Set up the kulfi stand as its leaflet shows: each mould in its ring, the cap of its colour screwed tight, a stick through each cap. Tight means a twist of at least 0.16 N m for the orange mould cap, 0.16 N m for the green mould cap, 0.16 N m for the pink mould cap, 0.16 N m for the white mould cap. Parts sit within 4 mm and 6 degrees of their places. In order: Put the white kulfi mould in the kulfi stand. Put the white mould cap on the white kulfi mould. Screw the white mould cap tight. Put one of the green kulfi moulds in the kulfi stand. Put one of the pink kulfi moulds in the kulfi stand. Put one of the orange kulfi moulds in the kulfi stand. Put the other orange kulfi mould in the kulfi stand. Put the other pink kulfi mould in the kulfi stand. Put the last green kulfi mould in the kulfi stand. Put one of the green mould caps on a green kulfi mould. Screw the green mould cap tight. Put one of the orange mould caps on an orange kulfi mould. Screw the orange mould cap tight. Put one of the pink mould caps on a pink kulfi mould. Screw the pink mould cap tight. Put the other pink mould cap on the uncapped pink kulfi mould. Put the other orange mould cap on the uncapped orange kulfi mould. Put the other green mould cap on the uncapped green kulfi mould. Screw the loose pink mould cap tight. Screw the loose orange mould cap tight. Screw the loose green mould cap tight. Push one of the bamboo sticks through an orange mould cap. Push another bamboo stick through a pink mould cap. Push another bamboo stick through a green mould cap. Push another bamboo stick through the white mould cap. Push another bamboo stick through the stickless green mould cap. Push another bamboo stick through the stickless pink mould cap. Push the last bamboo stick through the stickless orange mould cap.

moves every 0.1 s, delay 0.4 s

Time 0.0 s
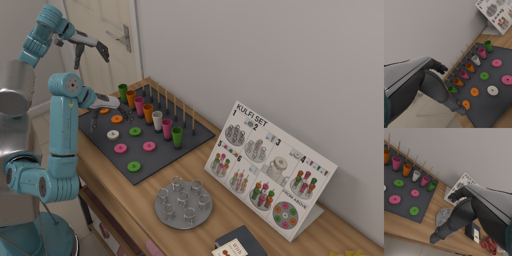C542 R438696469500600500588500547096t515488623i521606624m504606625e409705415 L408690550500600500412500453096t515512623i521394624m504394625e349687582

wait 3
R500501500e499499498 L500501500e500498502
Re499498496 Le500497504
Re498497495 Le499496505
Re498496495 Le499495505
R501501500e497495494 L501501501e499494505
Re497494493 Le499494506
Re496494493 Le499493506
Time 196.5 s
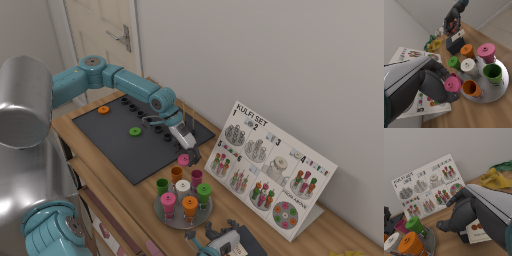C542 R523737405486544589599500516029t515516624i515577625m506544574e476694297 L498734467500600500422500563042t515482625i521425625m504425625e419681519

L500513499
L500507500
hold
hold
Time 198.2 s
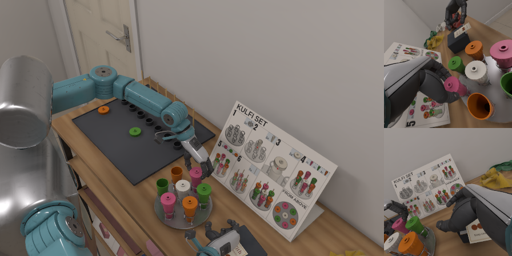C542 R523737405486544589599500516029t515516624i515577625m506544574e476694297 L507743461499600500420499560042t515483625i521426625m504425625e427686512

Lt501500500i500501500m500501500
Lt500501500i500499500m500499500
Lt500501500i500498500m500498500
Lt500502500i500498500m500497500
Lt500503500i500497500m500497500
Lt500505500i500495500m500495500
Lt500503500i500496500
hold
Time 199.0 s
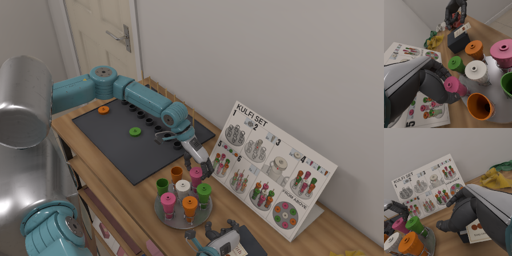C542 R523737405486544589599500516029t515516624i515577625m506544574e476694297 L507744461499600500420499560046t515485625i521424625m504424625e427686512

hold
L500497500
L500492500
L500484501t500499500
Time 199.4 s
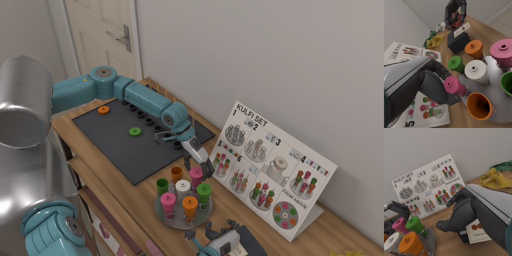C542 R523737405486544589599500516029t515516624i515577625m506544574e476694297 L507744461499600500420499560054t515488625i521419625m504419625e427686512

L499476502
L494474506500498500500
L487478513500496500500
L479487523500495500500t500503500i500497500m500497500e478488521
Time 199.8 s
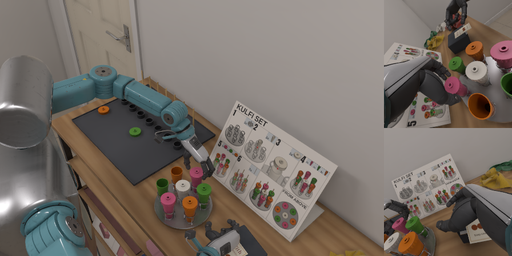C542 R523737405486544589599500516029t515516624i515577625m506544574e476694297 L507742461499600500420499560055t515489625i521419625m504418625e427685512

L472497531500493500500e468492527
L468505536500491500500e462498528
L465509539500490501500e458501527
L464511540500490501500e456502524
